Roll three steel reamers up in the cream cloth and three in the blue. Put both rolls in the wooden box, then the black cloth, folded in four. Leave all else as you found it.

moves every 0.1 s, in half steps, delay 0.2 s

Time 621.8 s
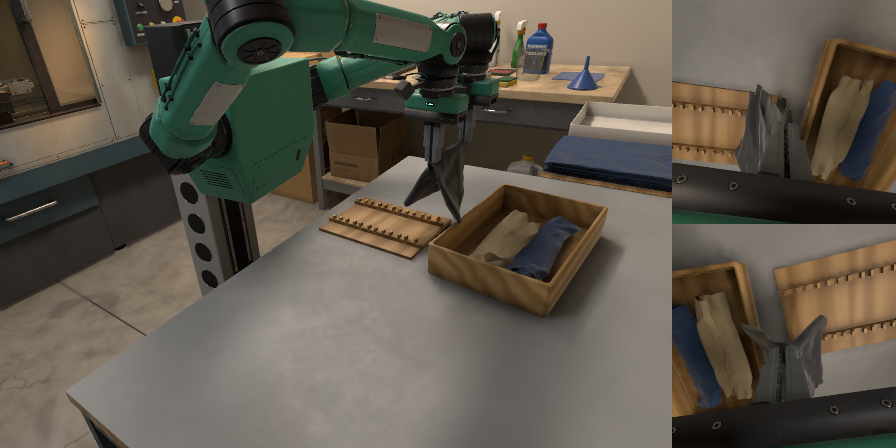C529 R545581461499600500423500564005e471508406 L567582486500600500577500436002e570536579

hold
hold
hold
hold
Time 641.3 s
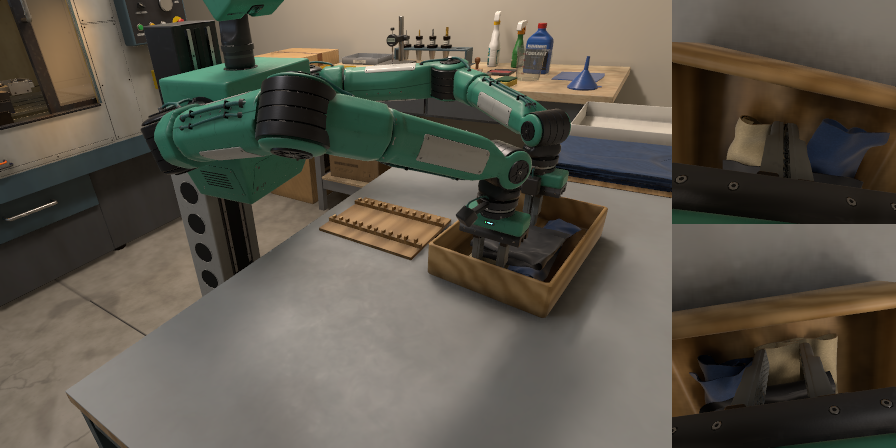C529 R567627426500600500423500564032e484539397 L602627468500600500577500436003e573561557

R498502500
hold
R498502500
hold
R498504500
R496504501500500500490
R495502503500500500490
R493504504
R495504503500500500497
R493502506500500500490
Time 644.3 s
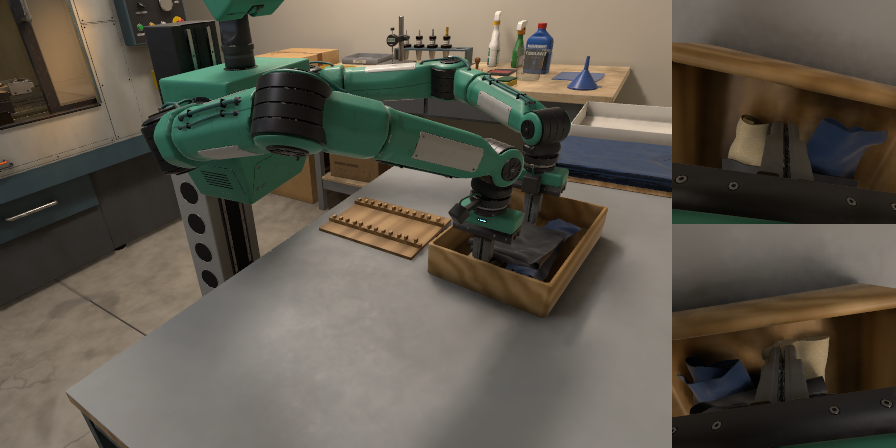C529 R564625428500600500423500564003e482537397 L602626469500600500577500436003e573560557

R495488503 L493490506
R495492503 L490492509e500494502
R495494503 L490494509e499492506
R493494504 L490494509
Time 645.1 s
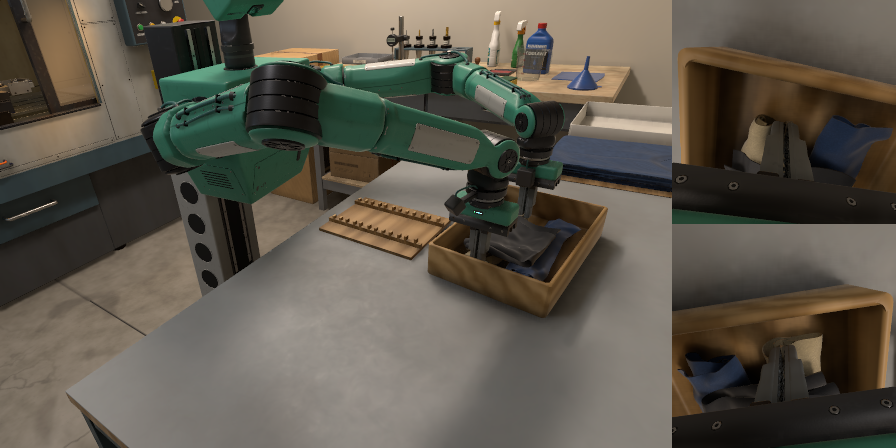C529 R563623429499600500423500564003e481535396 L599623471500600500577500436003e573558560

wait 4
R497498503 L497498503
L495498503
R495498503 L493498506
R493498504 L491500506
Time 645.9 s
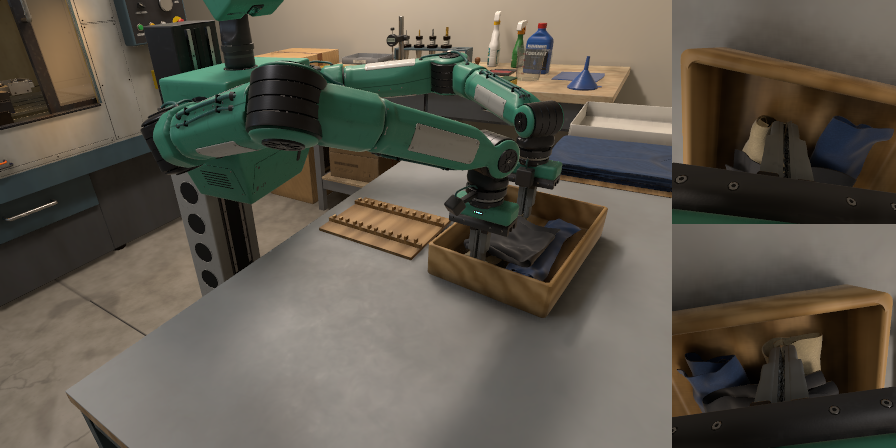C529 R563623430499600500423499564003e481535396 L599624471500600500577500436003e573558561

R493498504 L492500508
R495498503500500500510 L492500508500500500510
R493498506500500500506 L491498506500500500507
R493498506500500500504 L491498506500500500504
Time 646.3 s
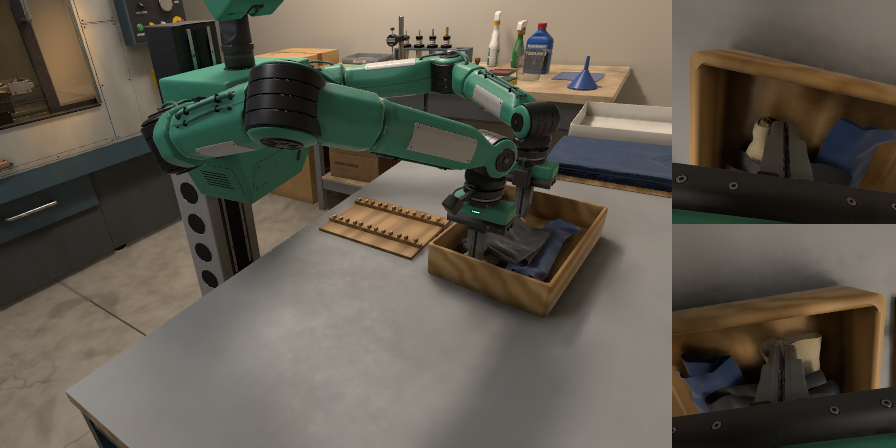C529 R562623430499600500423500564003e480535396 L598624473500600500577500436003e573558562

R493498506 L491498506
R491496506 L491498506
R489496507 L491496506
R489494507500500500503 L490494509500500500503
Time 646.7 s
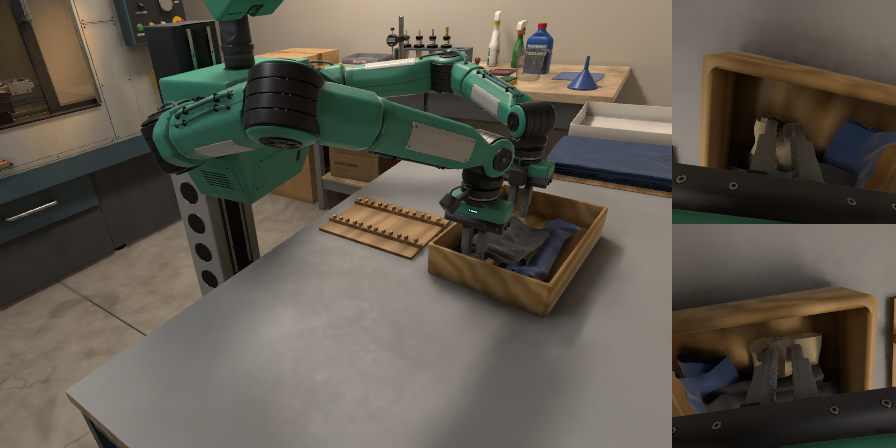C529 R560623431499600500423499564015e480534396 L596624474500600500577500436015e574558564

R492492508 L490492509
R492488508 L491490506
R495482505 L495482503
R498474500 L496474501
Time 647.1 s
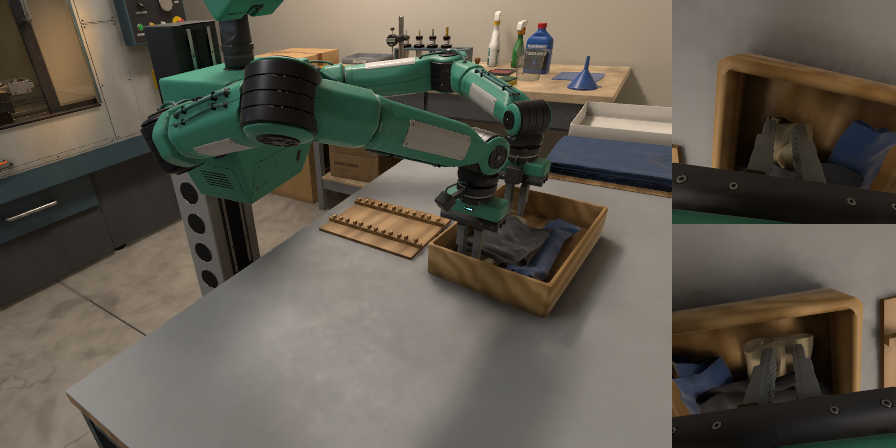C529 R559622433499600500423499564018e479533396 L595623475500600500577500436018e574557566

R500468498 L500466500
R501464498 L502462500
R501458496 L504458501e497478495
R500452492 L506454501
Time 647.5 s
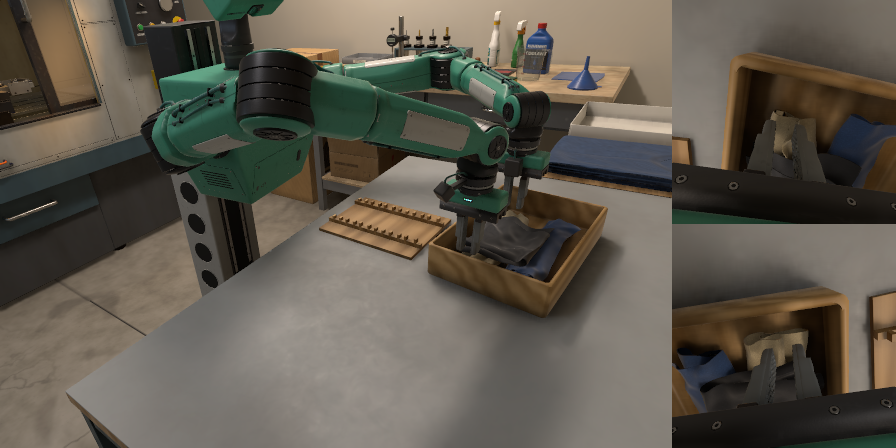C529 R559616433499600500423499564018e478530396 L595617475500600500577500436018e573554566

R498452490 L506450501
R498454490 L507452503
R499462494 L505464503
R497474497 L502476501
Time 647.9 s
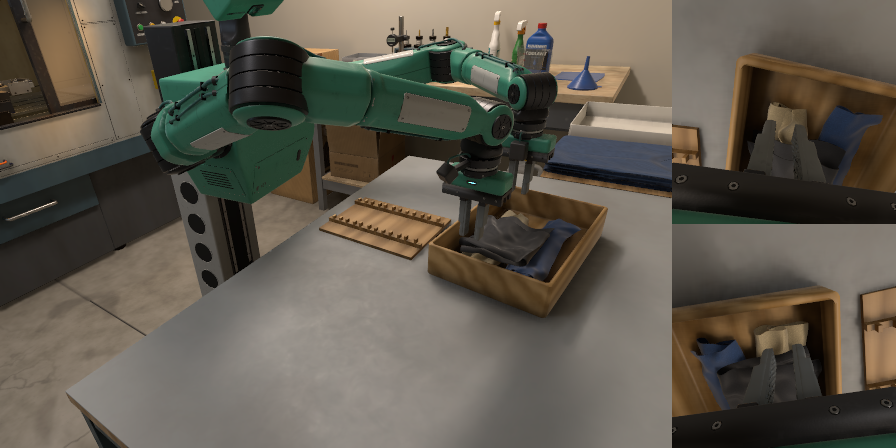C529 R559605431499600500423499564018e475526396 L597606475500600500577500436018e573549566

R498488499 L500486502
L498494500
R499498502
hold
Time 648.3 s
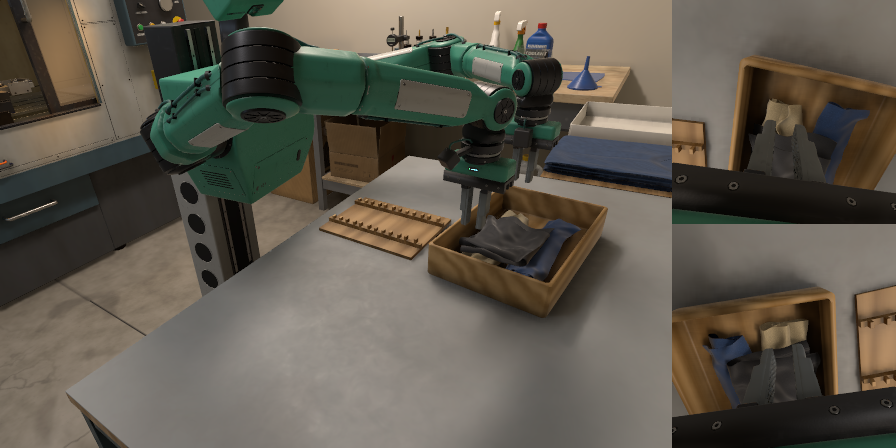C529 R559602430499600500423499564018e474525396 L597603476500600500577500436018e573548566

hold
hold
R494494499498500500503 L497492505500500500503
R491486498498500500511 L498486509500500500511
R485474499 L495474515
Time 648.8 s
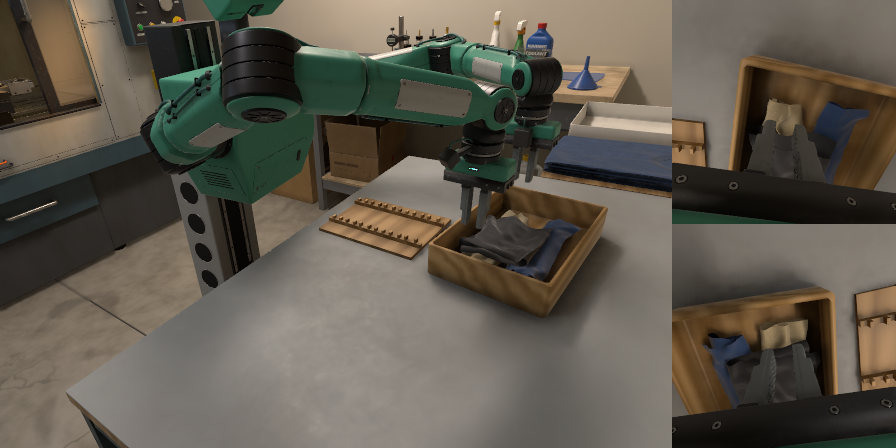C529 R559602430499600500423499564018e474525396 L597603476500600501577500436018e573548566

R477464499502500500513 L495464522500500500514
R469454497 L495452530e497478521
R464444496500500500513 L492444537500500500513e495472530
R458440496 L492442543e496476534
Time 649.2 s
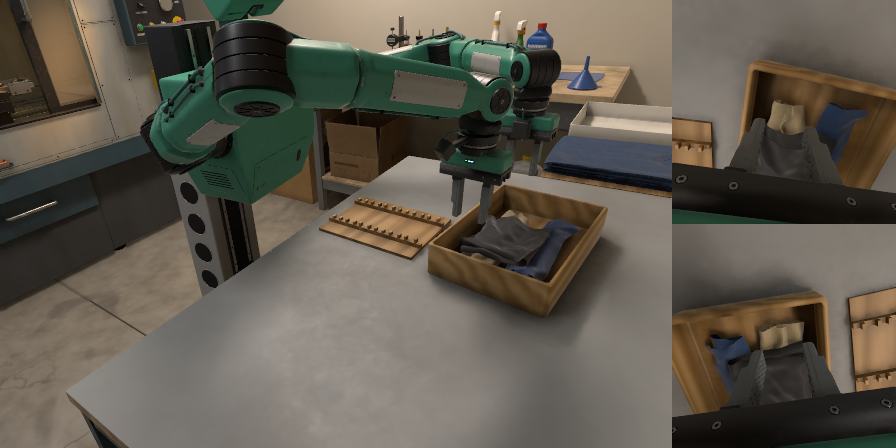C529 R555595430499600500423499564042e470521394 L597596480500600500577500436043e572545570

R453442495500500500511 L491442547500500500511e495478538
R447448494 L488448554
R440454492500500500510 L485454559500500500509
R432460491 L485460565
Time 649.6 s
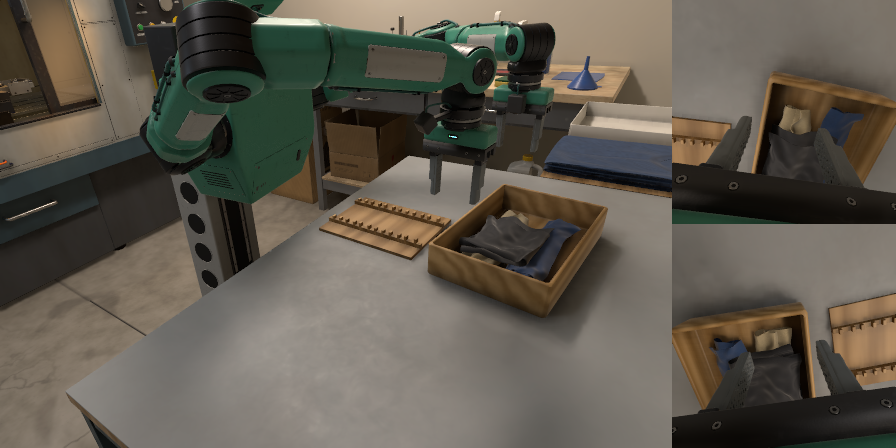C529 R546584428499600500423500564066e460515391 L595585489500600500577500436067e571539580

R426464491500500502509 L483464574500500500509
R422468492 L481468576
R422468492500500500509e432488481 L481470576500500502509e485492565
R422470490 L481470576
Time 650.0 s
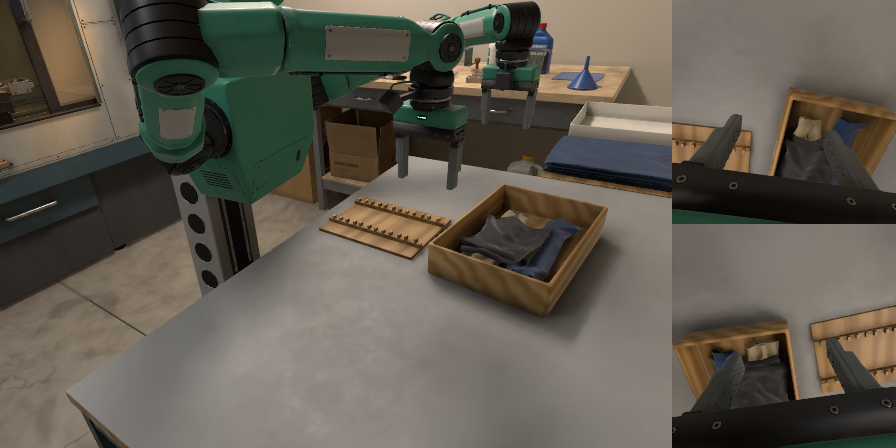C529 R532576426499600500423500564085e445512386 L592577503501600500577499436085e569538595

R422470490500500502509 L479468577502500500509
R423470489 L481470574
R428470490500500502505 L482470570500500500505
R438474492 L484476561
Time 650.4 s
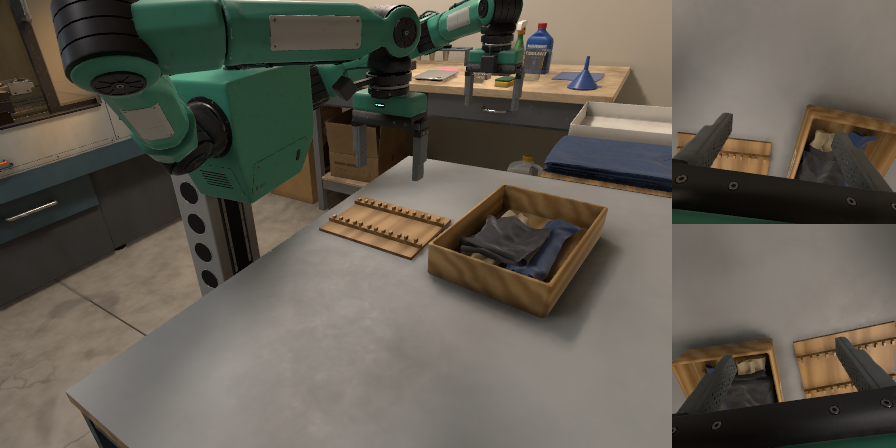C529 R513569424499600500423500564103e430512382 L588570521501600500577499436103e564537609

R449480494 L487480550
R466486496 L492486535
R479490499 L494492520
R490496500 L496496509
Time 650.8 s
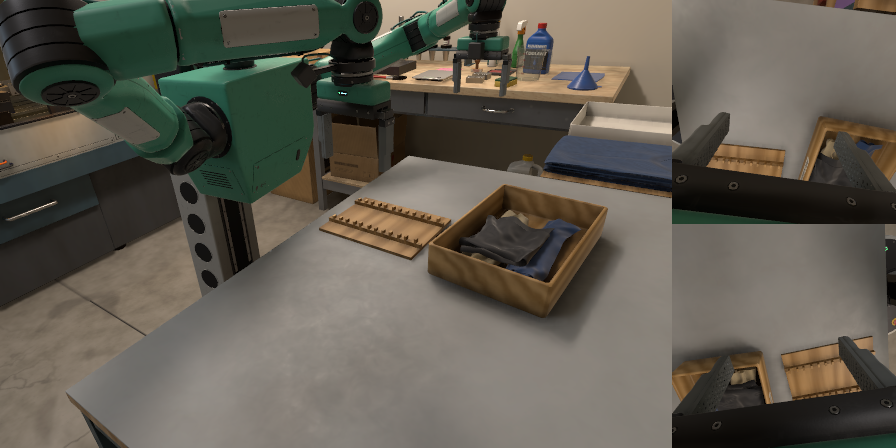C529 R503565422499600500423500564108e419513380 L585566532501600499577499436108e561538618

hold
hold
hold
hold
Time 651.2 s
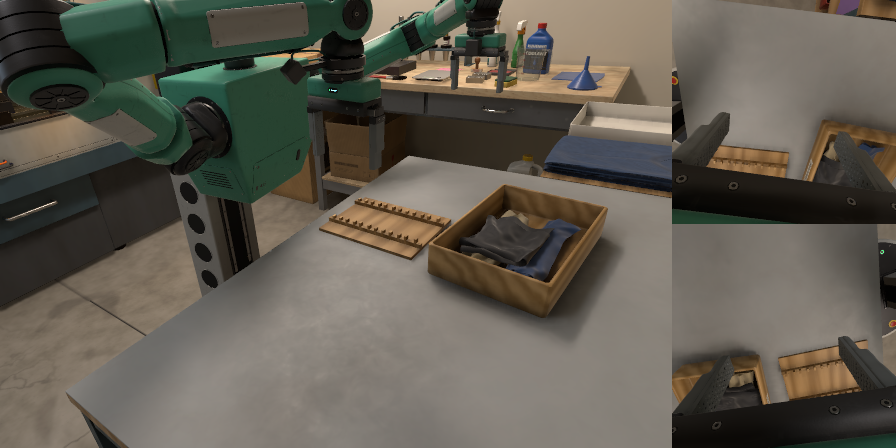C529 R501564422499600500423499564108e418513379 L585566533500600500577500436108e560539619

hold
hold
hold
hold
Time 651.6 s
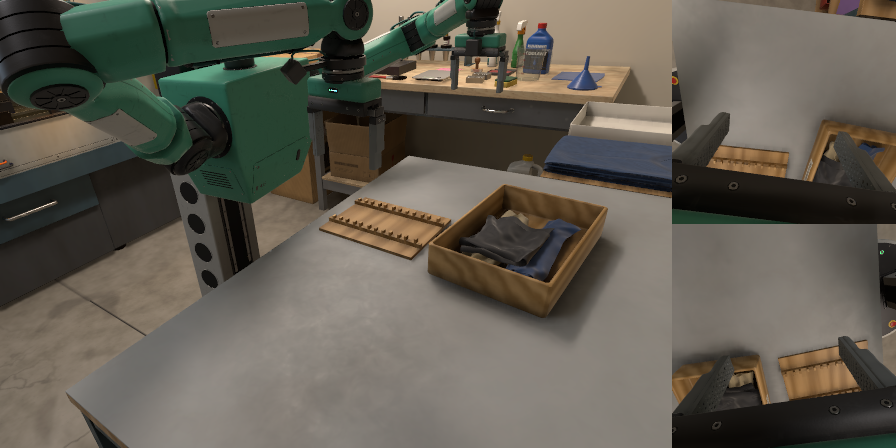C529 R501564422499600500423499564108e419513379 L585566533500600500577500436108e560538619

hold
hold
hold
hold
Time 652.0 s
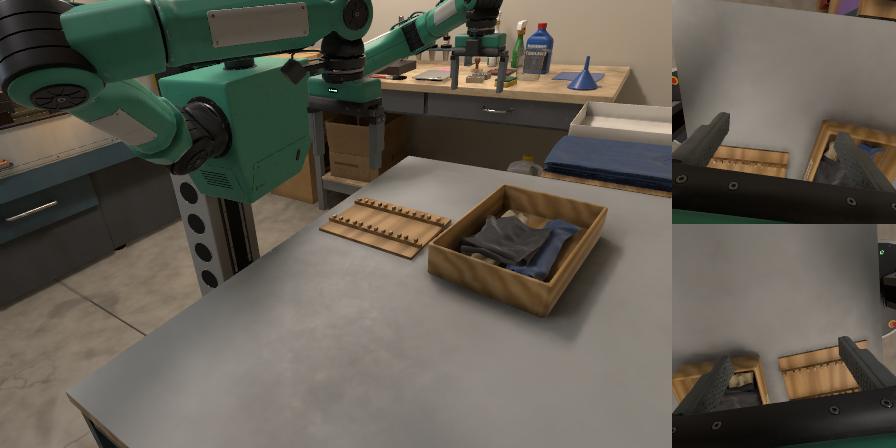C529 R501564422499600500423499564108e419513379 L585566533500600500577500436108e560538619

done
